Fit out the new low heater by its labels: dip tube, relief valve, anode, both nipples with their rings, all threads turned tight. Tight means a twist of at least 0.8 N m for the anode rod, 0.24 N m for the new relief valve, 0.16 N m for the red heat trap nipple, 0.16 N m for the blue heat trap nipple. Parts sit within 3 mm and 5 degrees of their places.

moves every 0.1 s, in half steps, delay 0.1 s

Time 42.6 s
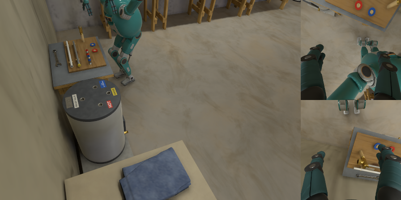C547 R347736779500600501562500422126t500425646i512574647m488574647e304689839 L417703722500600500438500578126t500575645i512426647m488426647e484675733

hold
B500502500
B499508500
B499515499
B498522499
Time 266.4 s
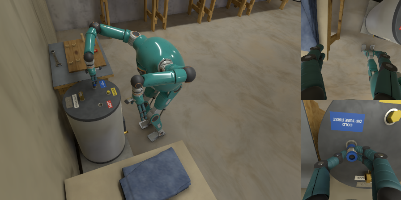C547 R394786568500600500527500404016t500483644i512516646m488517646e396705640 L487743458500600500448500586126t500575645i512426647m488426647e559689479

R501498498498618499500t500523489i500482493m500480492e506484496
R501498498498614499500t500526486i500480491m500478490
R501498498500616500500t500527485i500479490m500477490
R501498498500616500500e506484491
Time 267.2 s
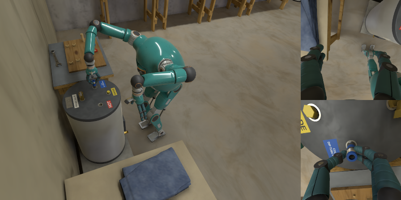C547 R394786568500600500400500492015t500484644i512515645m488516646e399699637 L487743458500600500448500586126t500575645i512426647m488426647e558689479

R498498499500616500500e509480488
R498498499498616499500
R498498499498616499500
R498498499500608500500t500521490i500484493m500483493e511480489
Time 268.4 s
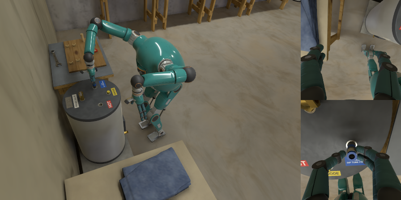C547 R394785567500600500465500594027t500477645i512521646m488522646e401694634 L487743458500600500448500586126t500575645i512426647m488426647e558689479

Rt500499501
R500502500500492500500i500501501
R502502501500452500500
R502500501500410500500e493514508
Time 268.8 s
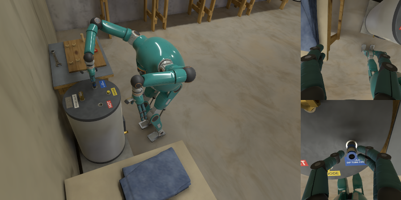C547 R394786567500600500458500591031t500475646i512524646m488524646e401695635 L487743458500600500448500586126t500575645i512426647m488426647e558689479

R501500503500390500500
R499500502502388501500
R499500502502386501500e493514506
R499500502500386500500
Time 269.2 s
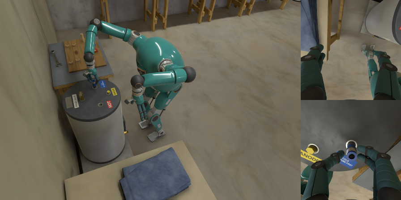C547 R394786567500600500405500531031t500475646i512524647m488524646e399699636 L487743458500600500448500586126t500575645i512426647m488426647e558689479

R501500503500388500500
R501500503500386500500e494514509
R497500501500386500500
R497500501502386501500e495512507
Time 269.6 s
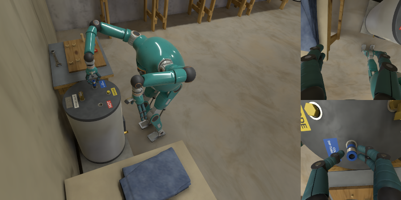C547 R394785568500600500421500438031t500475646i512524647m488524646e397702639 L487743458500600500448500586126t500575645i512426647m488426647e558689479

R499500502499386502500
R500500500500386500500e496512505
R497502501502386501500
R498500499502386501500e497510503
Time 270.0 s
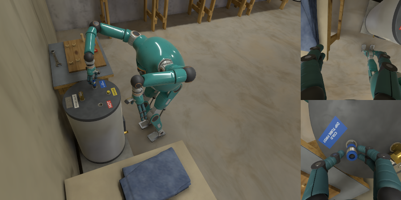C547 R394786568500600500496500400031t500475646i512524647m488524646e396705640 L487743458500600500448500586126t500575645i512426647m488426647e558689479

R498500499500388500500
R498498499500386500500e497512503
R498500499502386501500
R498500499499388502500t500505500i500495500m500496500e498506499
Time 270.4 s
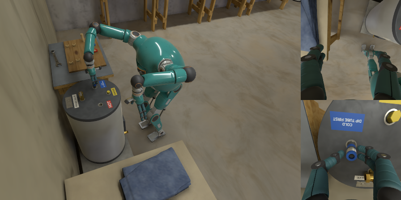C547 R393786568500600500573500432031t500475646i512524647m488524647e395708640 L487743458500600500448500586126t500575645i512426647m488426647e558689479

R499500497500386500500t500511500i500489500m500488500
R500500500502392501500t500508497i500493498m500494498
R500502500500432500500t500503500i500497500m500498500
Rt500508497i500493497m500495498
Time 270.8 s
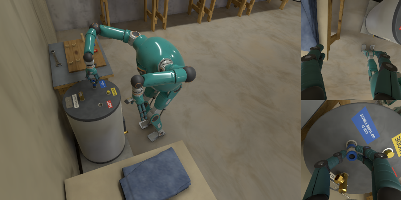C547 R393786568500600500600500497020t500482645i512518647m488519646e395710641 L487743458500600500448500586126t500575645i512426647m488426647e559689479

Rt500519492i500484494m500486495
Rt500529485i500476490m500477491
R500500500500508500500t500530484i500475489m500476490
R500500500500546500500t500529484e503488497
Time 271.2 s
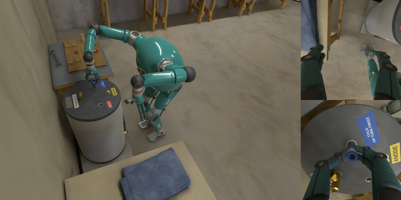C547 R393786568500600500600500495015t500484645i512516646m488517646e395710641 L487743458500600500448500586126t500575645i512426647m488426647e559689479

R502498501500586500500
R502498501500604500500t500528485i500477490
R502500501500608500500m500478491e503488497
R502500501500608500500
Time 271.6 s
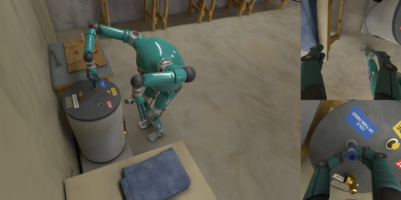C547 R393786568500600500571500430015t500484645i512516646m488517646e396707640 L487743458500600500448500586126t500575645i512426647m488426647e558689479

R502498501500608500500
R500498500498610499500t500522489i500482493m500482493e503490497
R500500500498610499500t500519491i500484494m500485494
R501500498500610500500t500520491m500484494e506482496
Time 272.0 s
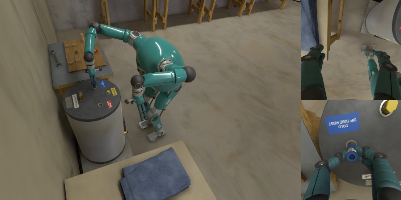C547 R394786568500600500508500400015t500484645i512516646m488517646e396705640 L487743458500600500448500586126t500575645i512426647m488426647e558689479

R501500498500610500500t500523489i500481492m500482493
R501500498500610500500t500521490i500483493m500484494
R500500500498610499500t500523488i500481492m500482493e504488495
R499500502498610499500t500526487i500479491m500480492
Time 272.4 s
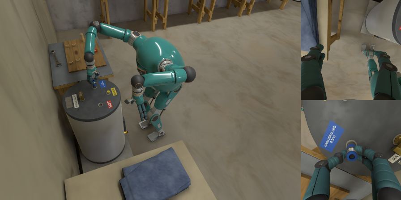C547 R394786568500600500431500427015t500484645i512516646m488517646e397702639 L487743458500600500448500586126t500575645i512426647m488426647e559689479

R499500502500608500500t500527486i500478491m500479491e506484496
R499500504500608500500
R500500504500610500500e507482498
R502500507501612498500t500526486i500482491
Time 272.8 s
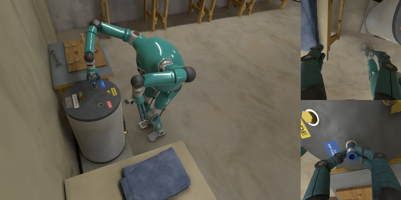C547 R394786567500600499400500500015t500484645i512514646m488518646e399699637 L487743458500600500448500586126t500575645i512426647m488426647e559689479

R502500507501606498500e508482497
R504500512503564499500t500524487i500486493m500476490
R507500516503524499500i500486493m500477491
R507500516
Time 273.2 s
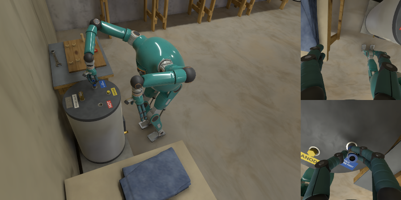C547 R394786566499600499417500556012t500485644i512509644m488520647e400697636 L487744457500600500448500586126t500575645i512426647m488426647e558689479

hold
Rt500519492i500491496m500482494
Rt500506498i500497499m500494499
Rt500499500i500501500m500501500
Rt500498500i500502500m500502500
Rt500497499i500504499m500503499
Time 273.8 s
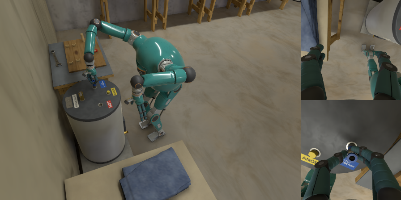C547 R394786566499600499418500557016t500482645i512510645m488522647e400697636 L487743458500600500448500586126t500575645i512426647m488426647e558689479

Rt500497499i500504499m500504499
Rt500491500i500513500m500507500
Rt500490500i500514500m500504500
Rt500492501i500515501
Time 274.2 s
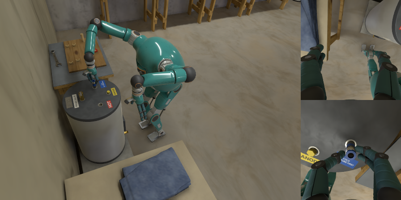C547 R395786568500600500418500558033t500474645i512522646m488527647e400697637 L487743458500600500448500586126t500575645i512426647m488426647e558689479

Rt500497501i500506501
Rt500501501i500500501
hold
Rt500501500
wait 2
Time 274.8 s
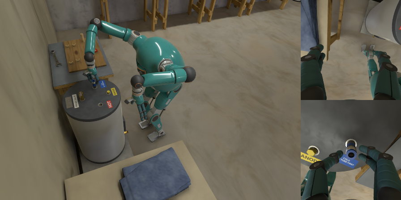C547 R395786568500600500418500557038t500472646i512527647m488527647e400697637 L487743458500600500448500586126t500575645i512426647m488426647e558689479

hold
hold
R500502500
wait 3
R500494500t500496500i500504500m500504500
R500484500
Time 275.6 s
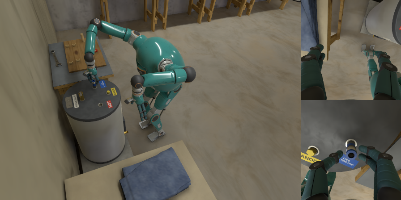C547 R395785568500600500418500557041t500470646i512528647m488528647e400697637 L487743458500600500448500586126t500575645i512426647m488426647e558689479

R500462500
R501442503500496500500
R495428517500482500500
R488424536500464500500e511476548
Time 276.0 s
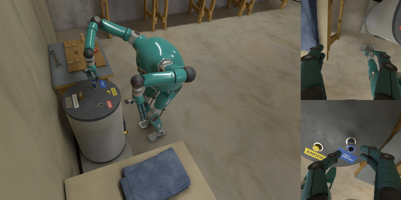C547 R394772571500600500413500549045t500468646i512531647m488531647e401693641 L487743458500600500448500586126t500575645i512426647m488426647e558689479

R478434567502440501500e512484574
R472452592502422501500e510502594
R466474607502412501500e510518605
R464488613502410501500e516524605
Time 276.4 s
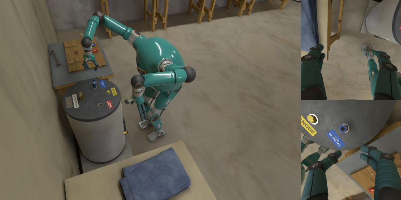C547 R388763588499600500400499500045t500468646i512531647m488531647e404693661 L487743458500600500448500586126t500575645i512426647m488426647e559689479

R464498613503410499500e521530599
R463502614503410499500e527534595
R462502612502410501500e532532588
R464500613502408501500e537530581
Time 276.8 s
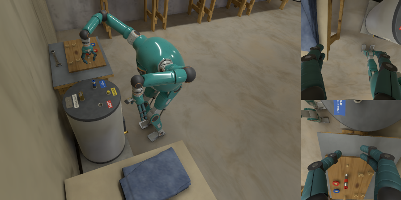C547 R380763613500600500422500438045t500468646i512531647m488531647e410700682 L487743458500600500448500586126t500575645i512426647m488426647e559689479

R464500613502410501500
R464502613502410501500
R464502613502410501500
R464500613502408501500
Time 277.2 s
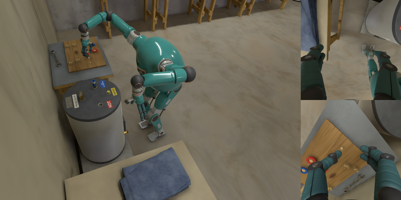C547 R372763639500600499479499402045t500468646i512531647m488531647e419706697 L487743458500600500448500586126t500575645i512426647m488426647e559689479

R465500611502410501500
R464500606502414501500
R467500599502414501500
R472500588502416501500e518518520
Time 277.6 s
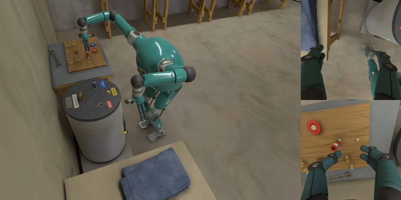C547 R364763665500600499550499414046t500468646i512531647m488531647e426710705 L487743458500600500448500586126t500575645i512426647m488426647e559689479

R480500561502436501500e511512511
R490500530502460501500
R497500512502480501500
R499500502
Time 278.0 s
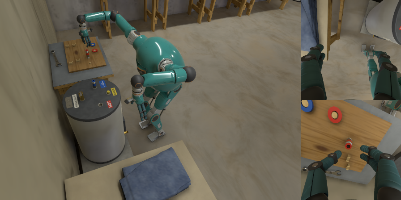C547 R362763671500600500571500430046t500468646i512531647m488531647e428711706 L487743458500600500448500586126t500575645i512426647m488426647e559689479

hold
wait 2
R495504502t500501500i500499500m500499500
R490510504
R489524506
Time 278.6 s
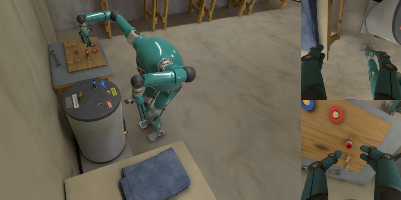C547 R361764672500600500571500430045t500469646i512530647m488530647e427711706 L487743458500600500448500586126t500575645i512426647m488426647e559689479

R489540506
R492550503
R497554501
R500550500
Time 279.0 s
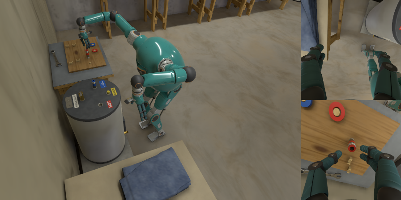C547 R359773673500600500571500430044t500469646i512530647m488530647e426711705 L487743458500600500448500586126t500575645i512426647m488426647e559689479

R500546500
R500530500
R500516500
hold
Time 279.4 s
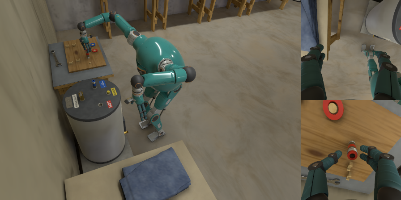C547 R359781672500600500571500430044t500469646i512530647m488530647e426711705 L487743458500600500448500586126t500575645i512426647m488426647e559689479

hold
Rt500505500i500496500m500496500
Rt500513500i500488500m500488500
Ri500488500m500488500
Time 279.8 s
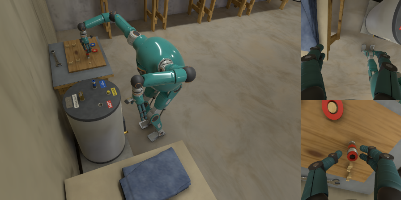C547 R359781672500600500571500430031t500476646i512524647m488524647e426711705 L487743458500600500448500586126t500575645i512426647m488426647e559689479

Rt500513500i500488500m500488500
Rt500506500i500494500m500494500
Rt500501500i500495500m500499500
Rt500507497i500496498m500493497
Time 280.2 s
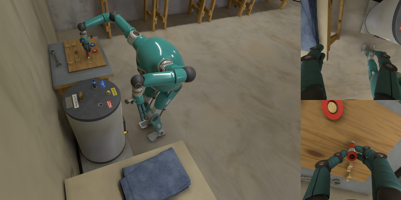C547 R359781672500600500571500430019t500482647i512517647m488520648e426711705 L487743458500600500448500586126t500575645i512426647m488426647e559689479

Rt500518492i500488495m500485494
Rt500524488i500484493m500481492
Rt500519492i500488496m500485495
Ri500489496m500484494
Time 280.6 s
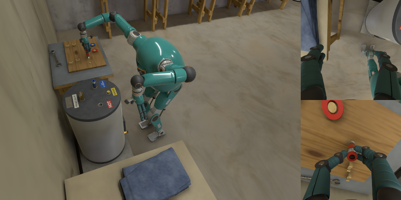C547 R359781672500600500571500430016t500484645i512515646m488519647e426711705 L487743458500600500448500586126t500575645i512426647m488426647e559689479

Rt500518492
hold
R500498500
R500492500
R500482500
R502460501
